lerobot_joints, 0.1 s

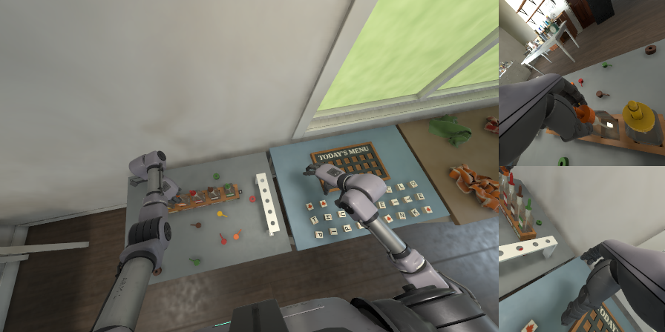R joints -27 42 131 35 -58 1, 350 -330 1092, 0 0 -100, 91 42 0, 96, tips 15 -12 123, 26 105 124, 5 106 125, -16 106 122, -40 102 103. L joints 35 8 43 23 -112 -154, 449 319 958, 1 -1 -100, 86 51 0, 31, tips 15 -23 124, 22 -68 125, 5 -69 125, -12 -43 56, -28 -41 50. Torso joints 702. Base. Camera 215 -11 1789, 35 -7 -93, -20 -98 0
{"right_j1.pos": -27.4, "right_j2.pos": 41.6, "right_j3.pos": 131.2, "right_j4.pos": 35.5, "right_j5.pos": -58.3, "right_j6.pos": 1.3, "right_grip.pos": 100, "right_thumb_x.pos": 15.0, "right_thumb_y.pos": -12.1, "right_thumb_z.pos": 123.1, "right_index_x.pos": 25.9, "right_index_y.pos": 105.5, "right_index_z.pos": 124.4, "right_middle_x.pos": 5.0, "right_middle_y.pos": 106.4, "right_middle_z.pos": 125.3, "right_ring_x.pos": -16.1, "right_ring_y.pos": 106.2, "right_ring_z.pos": 121.7, "right_little_x.pos": -39.7, "right_little_y.pos": 102.0, "right_little_z.pos": 103.2, "left_j1.pos": 35.0, "left_j2.pos": 7.7, "left_j3.pos": 43.0, "left_j4.pos": 23.0, "left_j5.pos": -111.6, "left_j6.pos": -153.8, "left_grip.pos": 32, "left_thumb_x.pos": 14.5, "left_thumb_y.pos": -22.9, "left_thumb_z.pos": 124.2, "left_index_x.pos": 22.4, "left_index_y.pos": -68.1, "left_index_z.pos": 125.2, "left_middle_x.pos": 5.0, "left_middle_y.pos": -68.8, "left_middle_z.pos": 125.1, "left_ring_x.pos": -11.8, "left_ring_y.pos": -42.8, "left_ring_z.pos": 55.7, "left_little_x.pos": -27.8, "left_little_y.pos": -40.5, "left_little_z.pos": 50.4, "t1.pos": 702.0, "forward.pos": 0.0, "left.pos": 0.0, "turn_left.pos": 0.0}

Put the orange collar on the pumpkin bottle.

{"right_j1.pos": -27.4, "right_j2.pos": 41.6, "right_j3.pos": 131.3, "right_j4.pos": 35.5, "right_j5.pos": -58.3, "right_j6.pos": 1.3, "right_grip.pos": 100, "right_thumb_x.pos": 15.0, "right_thumb_y.pos": -12.0, "right_thumb_z.pos": 123.1, "right_index_x.pos": 25.9, "right_index_y.pos": 105.4, "right_index_z.pos": 124.4, "right_middle_x.pos": 5.0, "right_middle_y.pos": 106.3, "right_middle_z.pos": 125.3, "right_ring_x.pos": -16.1, "right_ring_y.pos": 106.2, "right_ring_z.pos": 121.8, "right_little_x.pos": -39.7, "right_little_y.pos": 102.0, "right_little_z.pos": 103.2, "left_j1.pos": 33.7, "left_j2.pos": 9.1, "left_j3.pos": 45.4, "left_j4.pos": 27.9, "left_j5.pos": -110.9, "left_j6.pos": -147.2, "left_grip.pos": 33, "left_thumb_x.pos": 14.5, "left_thumb_y.pos": -22.3, "left_thumb_z.pos": 124.1, "left_index_x.pos": 22.3, "left_index_y.pos": -68.9, "left_index_z.pos": 125.2, "left_middle_x.pos": 5.0, "left_middle_y.pos": -69.5, "left_middle_z.pos": 125.0, "left_ring_x.pos": -11.7, "left_ring_y.pos": -42.8, "left_ring_z.pos": 55.7, "left_little_x.pos": -27.4, "left_little_y.pos": -39.8, "left_little_z.pos": 50.9, "t1.pos": 701.9, "forward.pos": 0.0, "left.pos": 0.2, "turn_left.pos": 0.0}
